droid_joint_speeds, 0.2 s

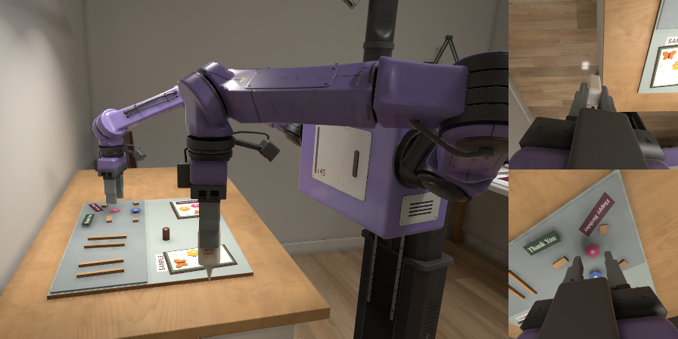R joints 124 47 30 71 -32 -82 55, 574 -448 897, -1 0 -100, -45 -89 0, 41. L joints 125 42 66 102 -32 -104 64, 490 170 1023, 0 0 -100, -36 -93 0, 23. Torso joints 703. Base. Camera 664 687 1268, -41 -88 -25, -91 42 4

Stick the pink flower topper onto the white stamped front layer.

[-0.14, -0.03, -0.05, 0.01, -0.09, 0.27, 0.04, 0.57, 0.00, 0.00, 0.00, 0.00, 0.00, 0.00, 0.00, 1.00, 0.000, 0.000, 0.000, 0.00]
